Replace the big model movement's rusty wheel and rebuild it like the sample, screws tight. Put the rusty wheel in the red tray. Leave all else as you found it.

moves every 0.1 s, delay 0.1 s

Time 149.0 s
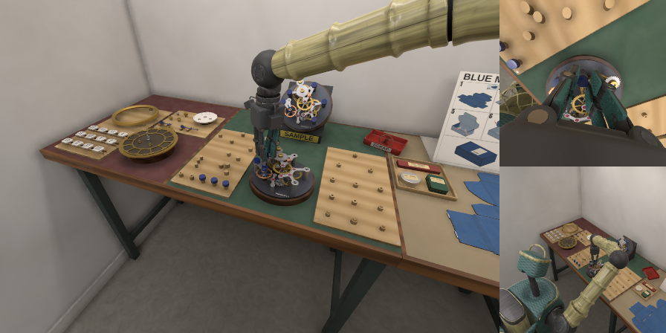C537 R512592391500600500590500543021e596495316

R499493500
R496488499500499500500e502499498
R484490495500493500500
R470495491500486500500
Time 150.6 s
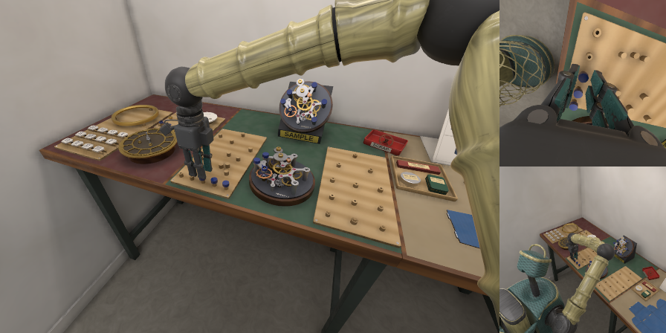C537 R464599377500600500536500593024e568504330

hold
hold
R500504501
R500509501
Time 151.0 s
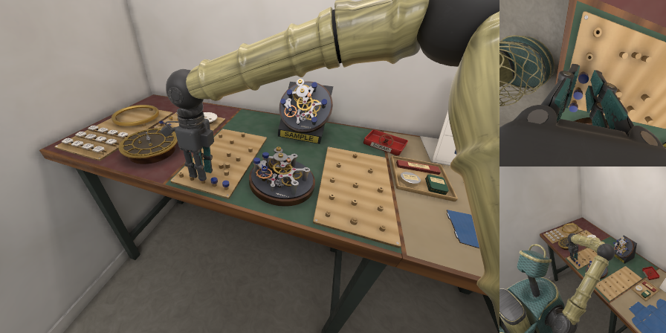C537 R464600377500600500536500593024e568504330

R501511501
R501509500
R500505499
R499501499500500500488
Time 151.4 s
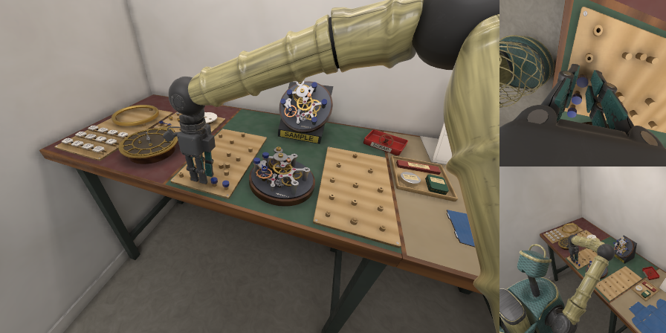C537 R464604377500600500536500593024e567505331

hold
R500500500
hold
R500499500
R500493500500500500494e502499499
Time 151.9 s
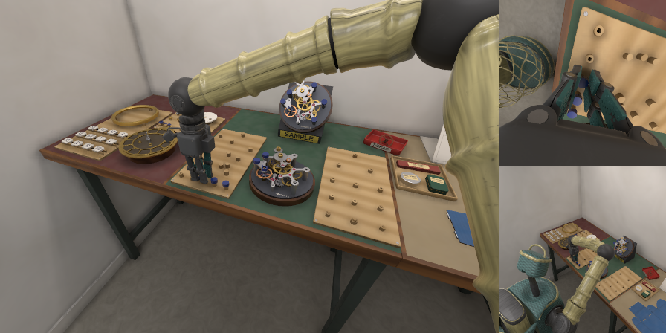C537 R464604377500600500536500593017e567505331

R500485500e503496497
R501473500e504491493
R504465501e507488491
R519465504500499500500e519489489
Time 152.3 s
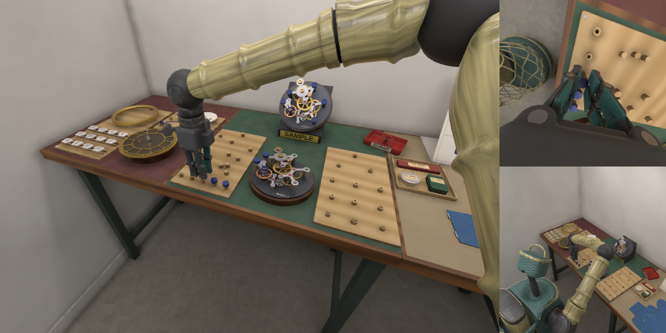C537 R465595377500600500536500593016e570502328

R536472508500498500500e532492489
R549485511500497500500e542499490
R555495512500497500500e544503491
R557500512499497499500e545506490
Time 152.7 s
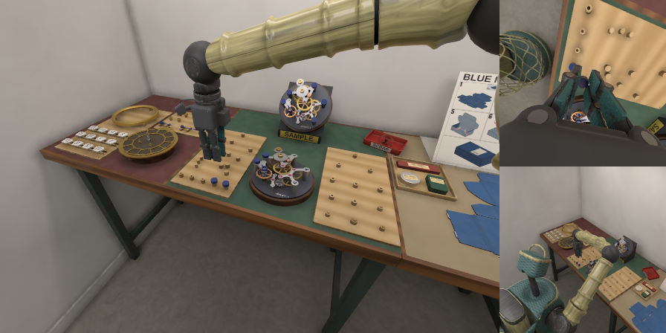C537 R481585381500600500533500595016e587501324

R557499512500497499500e543506489
R557500512500497499500e542508488
R557500512500497500500e541508487
R556500513500497500500e539509487
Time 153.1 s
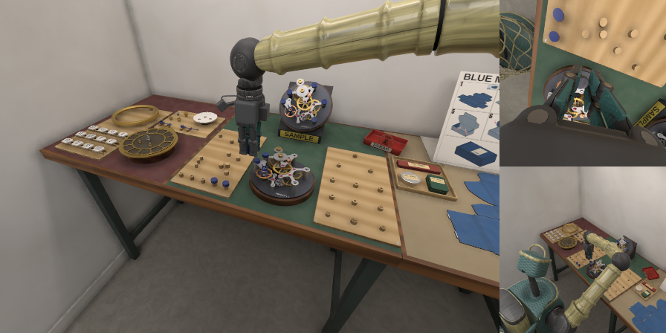C537 R506585386500600500528500596016e606504319

R554500512500497499500e536509487
R549500510500497499500e531509487
R540500508500497499500e524508489
R525504505e515506494
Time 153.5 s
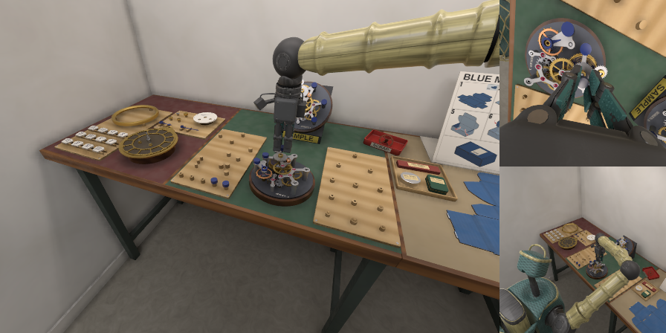C537 R529585391500600500524500597016e620508313

R513508503
R504506502
R501502500500500500500
hold
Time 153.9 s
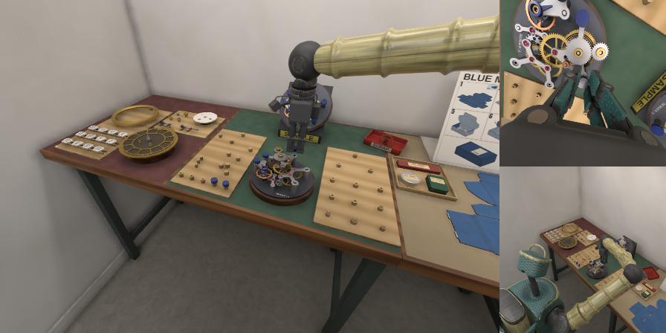C537 R535588392500600500523500597016e622510313

hold
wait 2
R499499500
R498499500
hold
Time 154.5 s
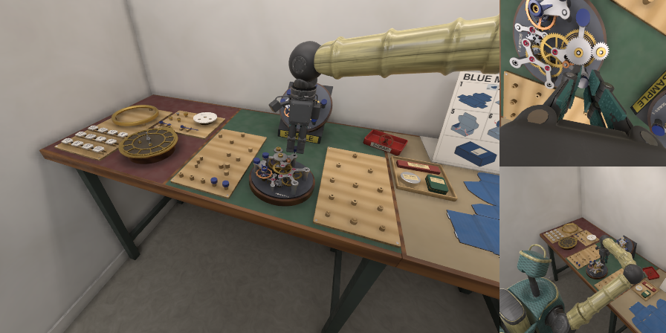C537 R534588392500600500523500597016e622510313

hold
R500500500
hold
R500501500
R501503500
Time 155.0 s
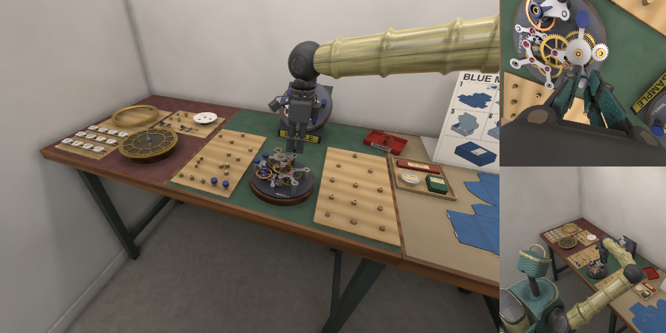C537 R534588392500600500523500597016e622510313

R501505501
R501505501
R500505500
R499505499
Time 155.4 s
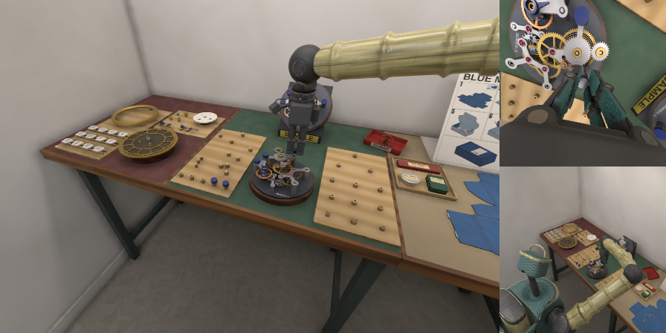C537 R535590393500600500523500597016e622510313

R499506500
R500505500
hold
hold
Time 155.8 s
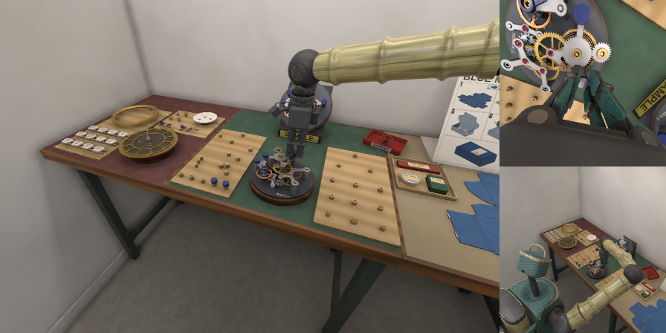C537 R535592393500600500523500597016e622511314

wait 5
R500500500500514500500
R500500500500529500500
R500500500500534500500e492486495
R500500500500532499510
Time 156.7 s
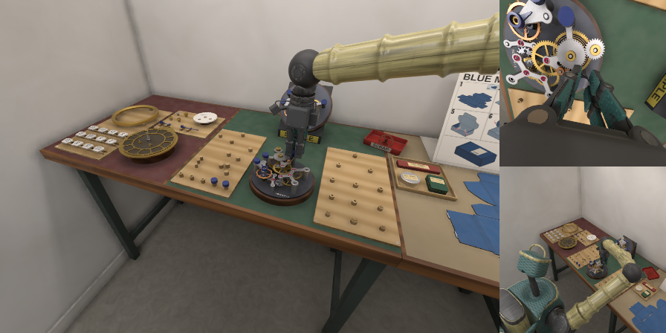C537 R535592393500600500554500584016e620507312

R500500500500520499506e495493497
R500499500500508500500
hold
hold
